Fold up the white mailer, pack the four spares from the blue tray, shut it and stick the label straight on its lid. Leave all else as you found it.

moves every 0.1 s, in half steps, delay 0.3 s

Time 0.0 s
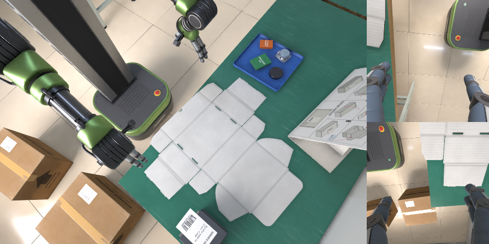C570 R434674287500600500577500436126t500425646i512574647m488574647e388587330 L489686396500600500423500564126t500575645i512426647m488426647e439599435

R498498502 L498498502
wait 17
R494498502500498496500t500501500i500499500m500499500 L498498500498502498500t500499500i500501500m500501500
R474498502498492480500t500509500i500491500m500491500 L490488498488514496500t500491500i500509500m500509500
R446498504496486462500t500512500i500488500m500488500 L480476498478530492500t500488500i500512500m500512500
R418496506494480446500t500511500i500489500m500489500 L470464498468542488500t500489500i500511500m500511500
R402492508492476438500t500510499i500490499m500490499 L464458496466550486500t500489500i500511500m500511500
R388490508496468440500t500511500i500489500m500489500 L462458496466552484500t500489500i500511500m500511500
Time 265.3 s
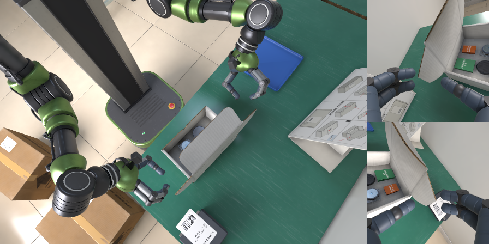C570 R473651258581558489524450417040t500471629i512528631m488528630e386630321 L535653320509556418420553528040t500529630i512472631m488472631e473631407

R498498502
hold
hold
hold
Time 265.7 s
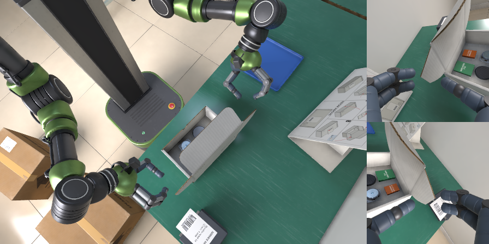C570 R472652257581557490524452415040t500471629i512528631m488528630e386630319 L536652320509557418415548524040t500529630i512472631m488472631e474630407

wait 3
R522514500504494504500 L500514478504506504500
R544532496508490508500t500504500i500496500m500496500 L500532454508510508500t500496500i500504500m500504499
R562544494512484510500t500503499i500498499m500498499 L502544436512514512500t500495498i500503499m500504498
R564548492512484512500t500509496i500494498m500494498 L504546434514516512500t500497500i500503500m500504500
R554540496512484512500t500505500i500495500m500495500 L502538444512514512500t500495500i500505500m500505500
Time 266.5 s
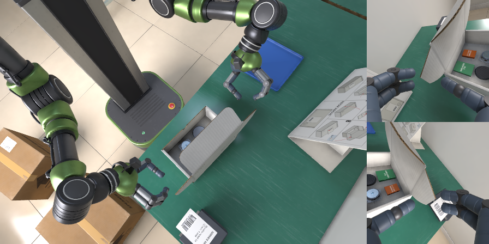C570 R474653257581558492525453415040t500471629i512528631m488528630e387630319 L536653318507558419415547526040t500529630i512472631m488472631e475630406

R540528500510488510500m500496501 L498530460510514510500
R522516504506492506500t500502502i500496501m500497501 L496518478t500496500i500505500m500505500
Rt500503501i500496501m500496501 Lt500498499i500502499m500502499
Rt500507497i500495498m500495498 Lt500491495i500507497m500507497
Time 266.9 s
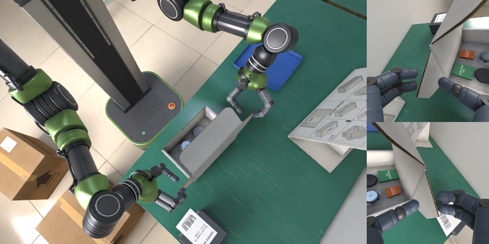C570 R484661256577564503536461415027t500478628i512522630m488523630e395625310 L536661307496563423415539536030t500524629i512477630m488477630e483625397

Rt500503500i500497500m500497500 Lt500496500i500505500m500505500
Rt500504501i500495500m500495500 Lt500497502
Rt500503502 Lt500499503i500503502m500503502
Rt500504501i500496501m500496501 Lt500497501i500504501m500504501
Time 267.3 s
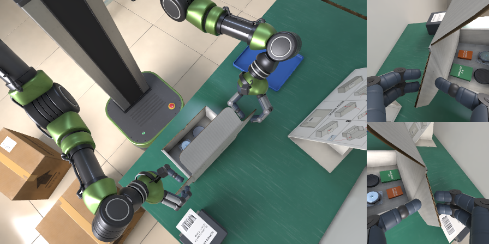C570 R486662257576565507539464415018t500483628i512518630m488518630e398622307 L536663306493565424415536539018t500518627i512483629m488482629e486622394

Rt500505500i500495500m500495500 Lt500495500i500504500m500505500
Rt500505500i500495500m500495500 Lt500495500i500505500m500505500
Rt500505500i500495500m500495500 Lt500495500i500505500m500505500
Rt500505500i500495500m500495500 Lt500495500i500505500m500505500
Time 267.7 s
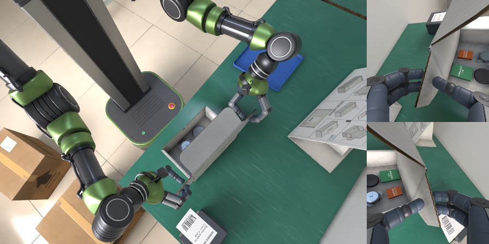C570 R486662256576565507539464415010t500486630i512513631m488514631e399622307 L536663305493565424415536539011t500515629i512487631m488487631e486622394

Rt500501500i500500499m500498500 Lt500501500i500505500m500505500
Rt500507494i500494496m500495496 Lt500496497i500503498m500503498
Rt500514488i500488492m500489492 Lt500488491i500508494m500508494
R500498502t500519484i500484490m500485490 Lt500481485i500512491m500512491
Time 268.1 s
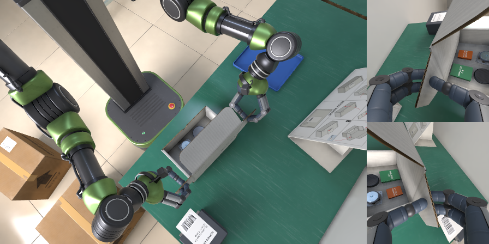C570 R486662256576565506539463415001t500491630i512510631m488510631e399622307 L536663305493565424415536539002t500510630i512491631m488491631e486622394

R498496502502502500500m500486491 L498498502500498500500t500481485i500514491m500514491
R494496504506510502500t500517487 L496496506502490506500
R490498508510522504500m500487492 L492496510506478510500t500483487
R488498512514530506500 L488498512506470516500
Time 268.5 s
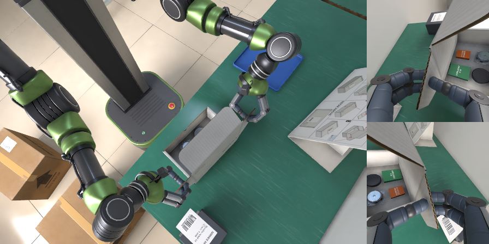C570 R486662257576565507539464415000t500493627i512508630m488508629e399622307 L536663305493565424415536539000t500508628i512493629m488493629e486622394

R488498514516534506500i500487492 L486498514506466516500
R488498514518534504500 L484498514504466518500
R490498514518534502500 L484498512502466518500
R490500516520536500500 L484498508500466518500
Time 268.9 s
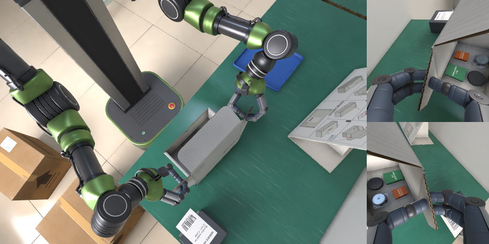C570 R485662258574567502530470409000t500493627i512507629m488508629e397624309 L535663306497567426409530530000t500508627i512494629m488494629e484624395

R492500516520536498500 L484498506500466518500
R494500518520534498500 L482498506498466518500
R496498520518534496500 L480498506496466520500
R498498520518534496500 L480498504496466518500i500510494m500515491
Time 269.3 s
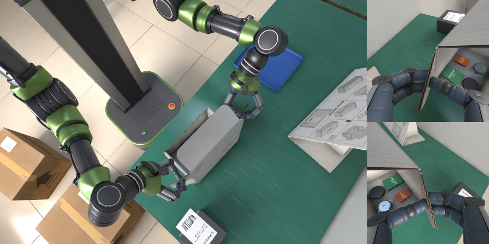C570 R484662260573568495512480403000t500493627i512506629m488508629e394627314 L533663308505568427403520512000t500508627i512495629m488493629e479627399

R498498520518534494500 L480498502494466518500
R500498520516532492500 L480498498492466516500
R502500522516532490500 L480500498492468516500
R504500522514532490500 L480498496490468516500
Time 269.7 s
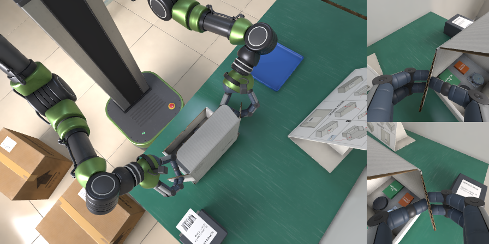C570 R483662262572568488492490401000t500493627i512506629m488508629e390629319 L530663309512568428401510493000t500508627i512495629m488493629e474629403

R506500522514534488500 L480498496490466514500
R506498520512534488500 L480498494488466512500
R506500520510534488500 L480498494488464510500
R508498520510534486500 L482498492486466510500
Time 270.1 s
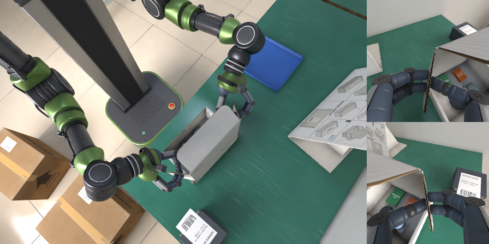C570 R483662264572567480474499404000t500493628i512507629m488508629e386632326 L528663308520567428403501474000t500508628i512494629m488493629e468632407

R510498520508534486500 L482498490486466510500i500512492
R512498518508534486500 L482498490484466508500
R512500518506534486500 L482498488484466506500
R514498516506534484500 L484498488484466506500
